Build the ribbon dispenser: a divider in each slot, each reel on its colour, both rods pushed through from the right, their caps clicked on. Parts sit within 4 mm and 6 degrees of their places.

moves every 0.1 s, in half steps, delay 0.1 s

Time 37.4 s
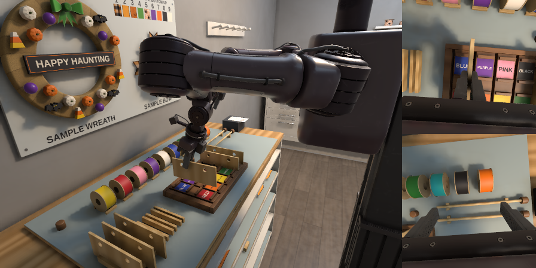C522 R509583533468593519550500586110e604517524 L485604429473595515550500587005e486511352

L555498582499500497500e514502603
L551500576e520500595
L542506561
L531514543
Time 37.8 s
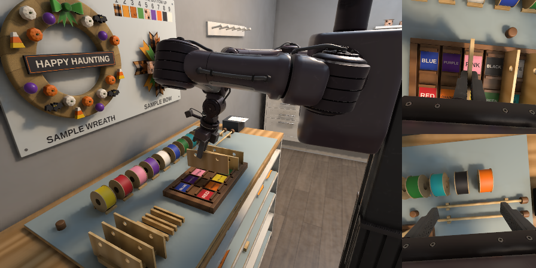C522 R509583533468593519550500586110e605517525 L497604447474596514550501587005e489511374

L517516521
L506516505
L501510498
hold
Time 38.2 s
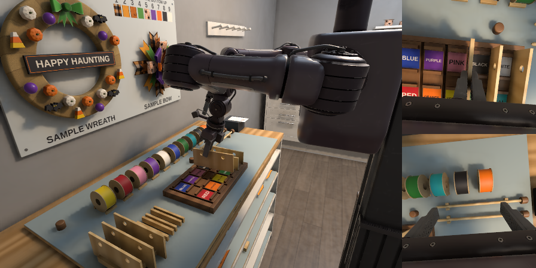C522 R509583533468593519550500586110e604517525 L502608454474595514550500587005e491514382

hold
hold
hold
hold
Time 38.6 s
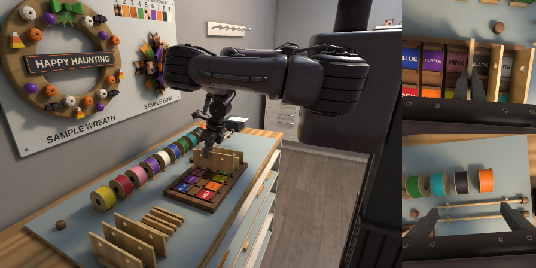C522 R509583533468593519550500586110e604517524 L501608454474595515550500587005e491515382

L499498493
hold
hold
hold
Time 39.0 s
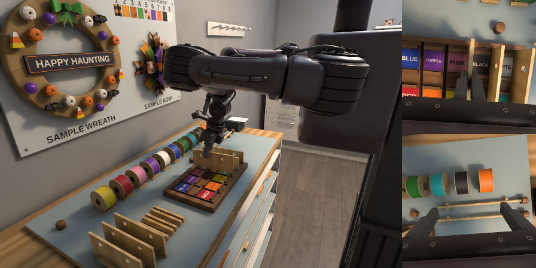C522 R509583533468593519550500586110e604517524 L501608454474595515550500587005e491514381

hold
L501502498
L501508498499500497500
L499510497
L499510497
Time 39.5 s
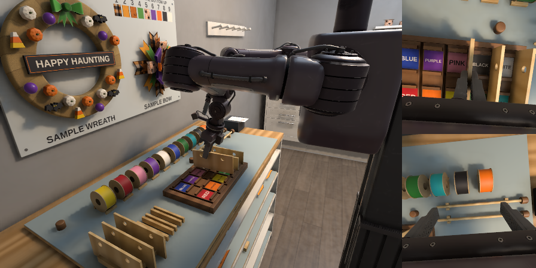C522 R509583533468593519550500586110e604517524 L501609454475596514550500587005e491515381

L499510497
L498508499
L499508497
L501510498
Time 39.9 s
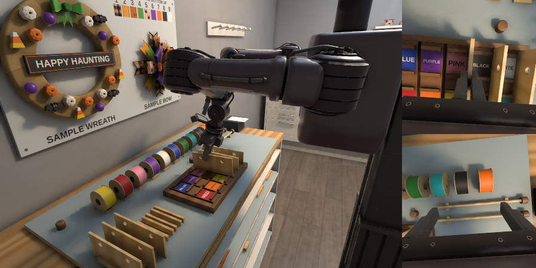C522 R509583533468593519550500586110e604517524 L501612454475596514550500587005e491516382

L502510496501500503500
L502508496503500503500
L502508496505500504500
L502508496504500506500
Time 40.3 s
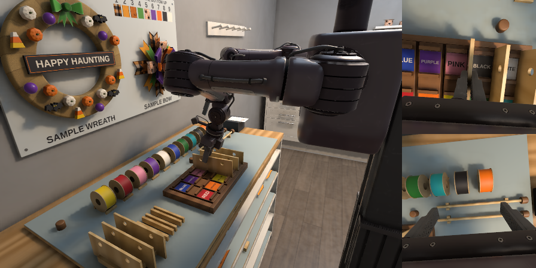C522 R509583533468593519550500586110e604517524 L501614454474595515550500587005e491518382

L502506496502500505519
L502502496
L502500496
L502500496
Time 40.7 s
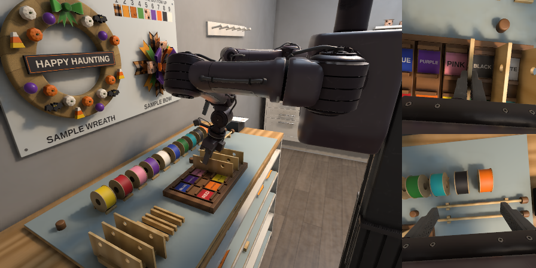C522 R509583533468593519550500586110e604517524 L501615454471594517550500587005e491519382

hold
hold
hold
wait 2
L501482498
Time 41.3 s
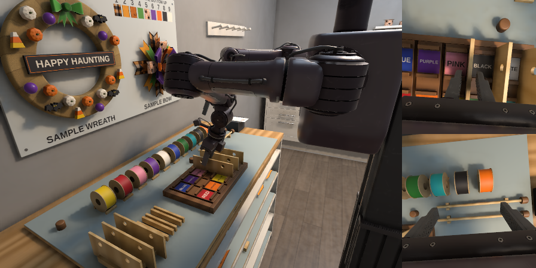C522 R509583533468593519550500586110e604517524 L501616454471594516550500587024e491519382

L500462496
L492438483
L482428468e492444461
L464452439e488444440
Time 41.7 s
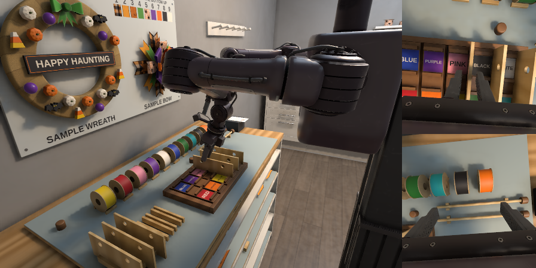C522 R509583533468593519550500586110e604517524 L500608453471594517550500587024e490515380

L450484418e484468416
L444502406e483494402
L442504405e487508393
L443504408e495514392
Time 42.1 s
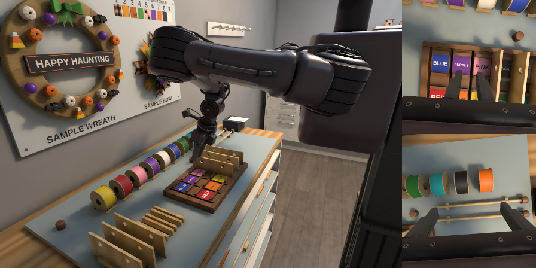C522 R509583533468593519550500586110e604517525 L490602437471594517550500587024e487507362

L445502409e504510394
L445502409
L443502408
L443504408
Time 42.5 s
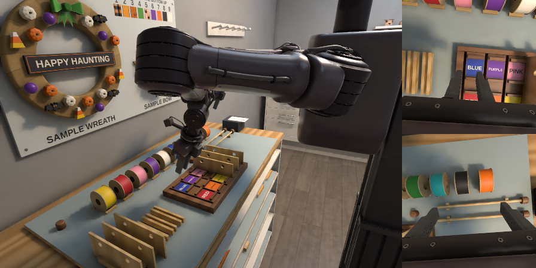C522 R509583533468593519550500586110e605517525 L478603417471594517550500587024e488509338

L443504408
L443502408
L445502409e540510426
L445502409e540510437
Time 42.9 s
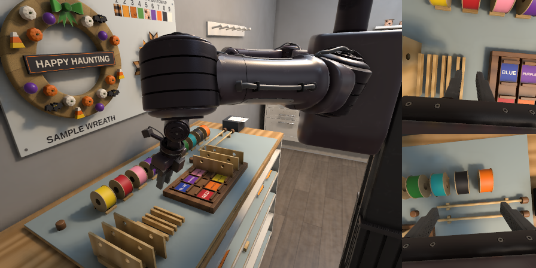C522 R509583533468593519550500586110e605517524 L466604400471594517550500587024e495512316

L444502411e538514447
L449504415e537518453
L455506425
L468504446
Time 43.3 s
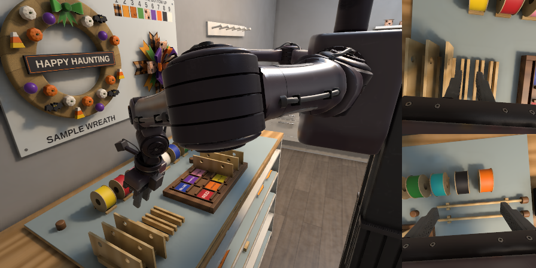C522 R509583532468593519550500586110e604517524 L452605378471594517550500587024e505516303

L479502468
L491500487
hold
hold
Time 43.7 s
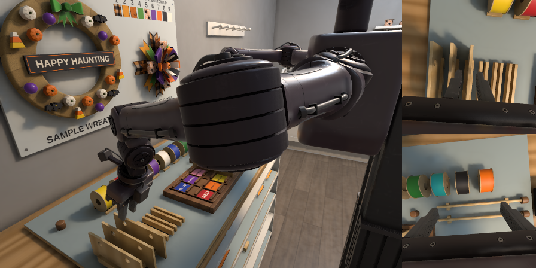C522 R508583532468593519550500586110e604517524 L447606369471594517550500587024e508518300

L504498500
hold
L503508499
L504522500501502503500
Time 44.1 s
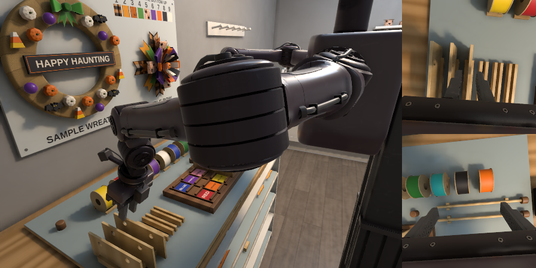C522 R509583532468593519550500586110e604517524 L447606369471594517550500587024e508518299

L504538500
L504548500
L502538501
L502522501500500500476
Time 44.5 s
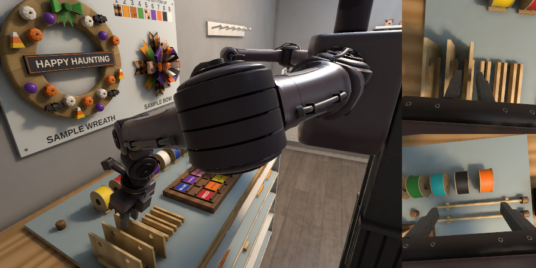C522 R509583532468593519550500586110e604517524 L447614370470594517551500586024e507519300

L503510499
hold
L503498499
hold
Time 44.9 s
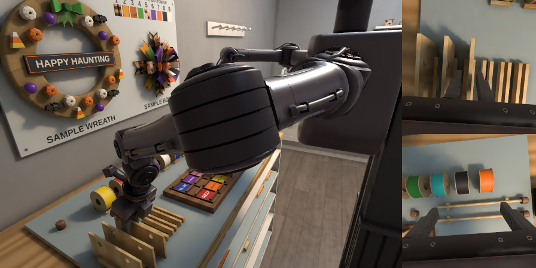C522 R509583532468593519550500586110e604517524 L447618369471594517551500586022e506519301

hold
hold
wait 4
L504498502
hold
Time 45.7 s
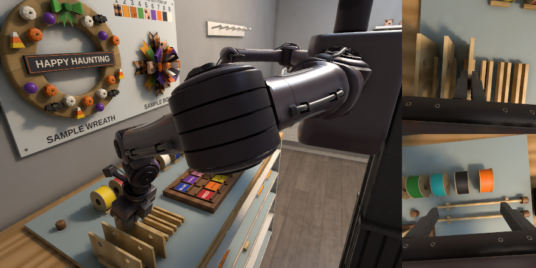C522 R509583532468593519550500586110e604517524 L447617370470594517551500586005e506519301

hold
hold
L503482499
L504464502
L507438508
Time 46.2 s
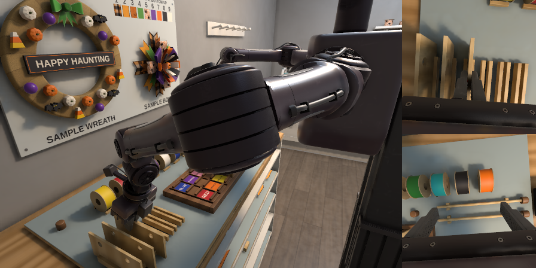C522 R508583532468593519550500586110e604517524 L447616370470594517551500586005e506519301

L517424521
L534446546
L550478573
L555496587499500497500
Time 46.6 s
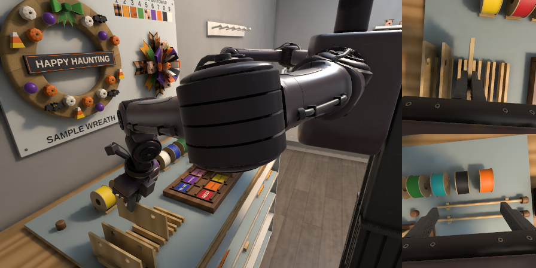C522 R509583532468593519550500586110e604517524 L451604375470594517551500586005e507517301

L557500588
L558500586499500497500
L561500583
L560500585
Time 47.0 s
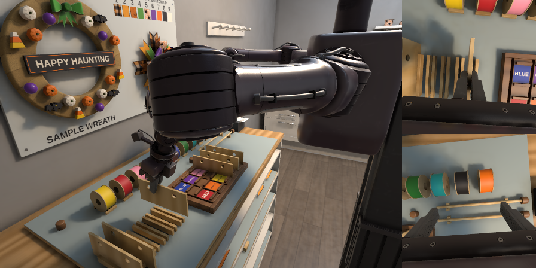C522 R508583533468593519550500586110e604517524 L463603394472595516551500586005e497515313

L558500584499500497500
L558500586e465488601
L558500586
L558498586
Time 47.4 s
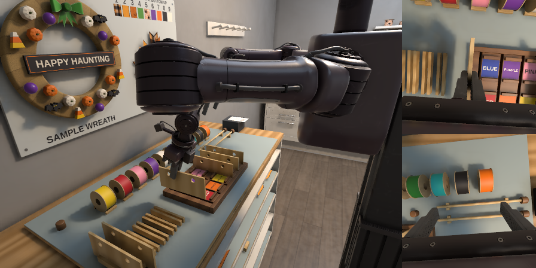C522 R509583533468593519550500586110e604517524 L476604413473595516550500586005e489513333

L557500581499500497500
L555500578
L549500571
L540506558
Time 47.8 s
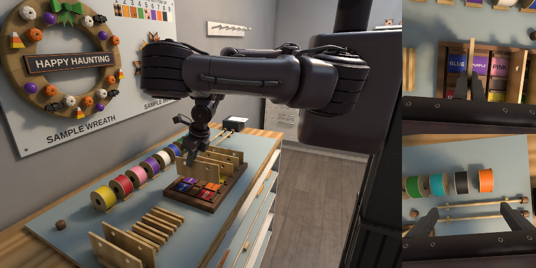C522 R509583533468593519550500586110e604517525 L488604431474595515550500586005e486513355

L528514539e506508558
L516516518e505504533
L505514502
L501508498
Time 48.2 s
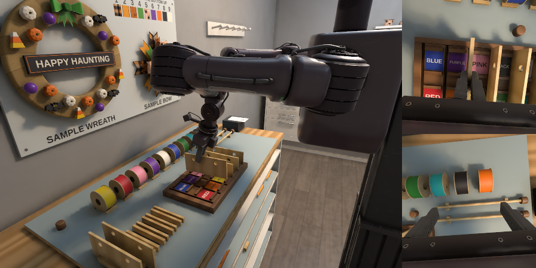C522 R509583533468593519550500586110e605517525 L494606441474595515550500586005e487514367

hold
hold
hold
hold
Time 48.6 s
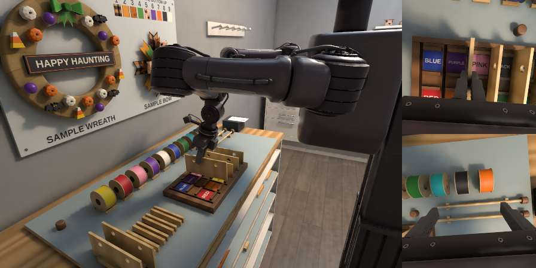C522 R509583533468593519550500586110e604517525 L494608442474595515550500586005e487515367

L500498496498500499500
L501498494499500497500
L502502496
L502508496
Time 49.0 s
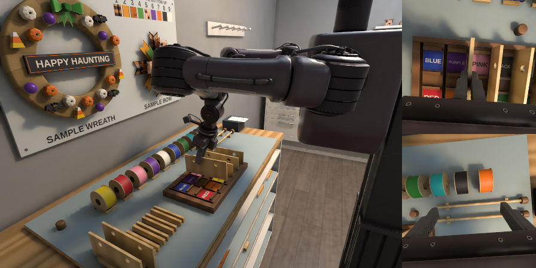C522 R509583533468593519550500586110e605517525 L494608441475596514550500586005e487515367

L502510496
L501510498
L499510497
L499510497
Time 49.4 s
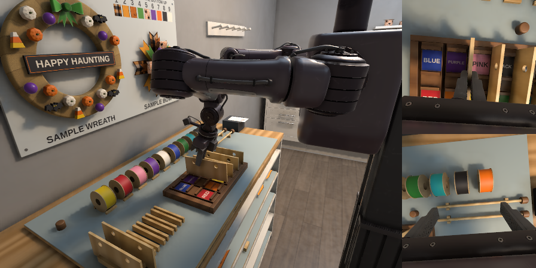C522 R509583533468593519550500586110e605517525 L494610441475596515551500586005e487516368

L499512497
L499516497
L497518497498500499500
L498500499500500500500
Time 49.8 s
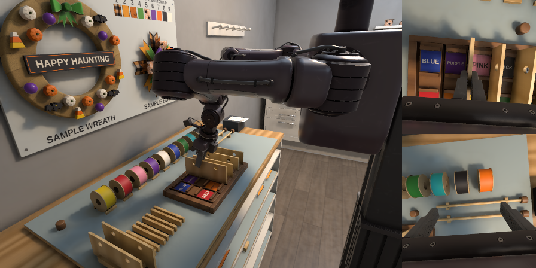C522 R509583533468593519550500586110e604517524 L494612442474595515551500586006e487517368

hold
hold
hold
hold
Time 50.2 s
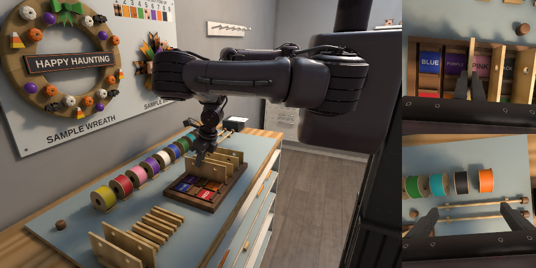C522 R508583533468593519550500586110e604517524 L494612442474595515551500586005e487517368

hold
L502492496
L502484495
L502480495
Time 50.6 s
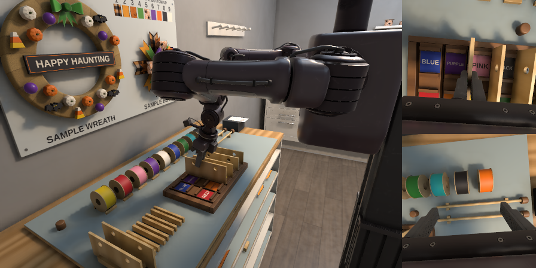C522 R509583533468593519550500586110e604517525 L494611442474595515551500586005e487517368

L504484491499500497500
L503490493
hold
hold
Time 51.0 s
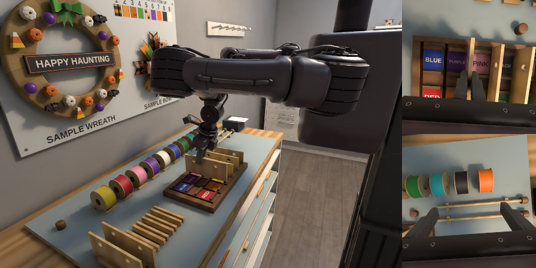C522 R509583533468593519550500586110e605517525 L494608441475596515551500586005e487515367

hold
hold
L500498496
L501500494
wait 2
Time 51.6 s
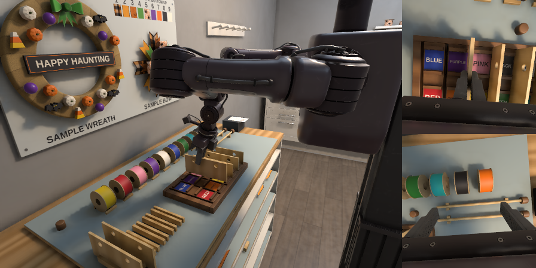C522 R509583533468593519550500586110e605517525 L494608440475596515551500586005e487515366

L501498498
hold
L501500498500498500500
L500502500
L502504501
L503506499
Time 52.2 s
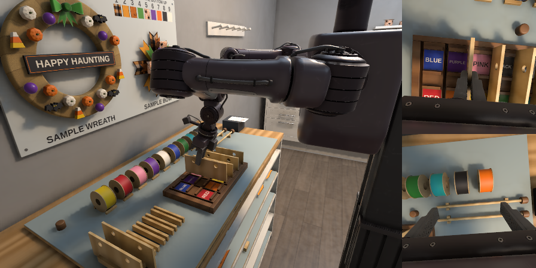C522 R509583533468593519550500586110e605517525 L494609441475596514550500587005e487515367

L502506496
hold
hold
hold
L499500497
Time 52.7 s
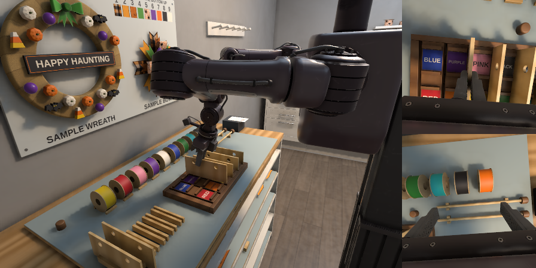C522 R509583533468593519550500586110e605517525 L494610441475596514550500587005e487516367

L499504497501500503500
L499508497
L501508498
L499508497
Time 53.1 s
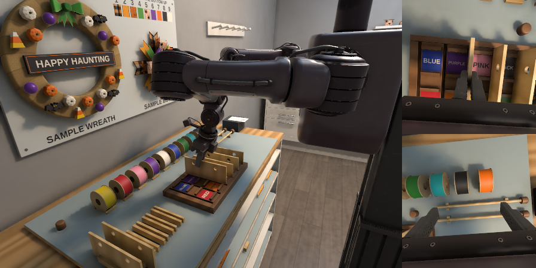C522 R509583533468593519550500586110e605517525 L494611441474595515550500587005e487517367

L499510497
L499514497
L500516496500500500500
L502518496502500501500
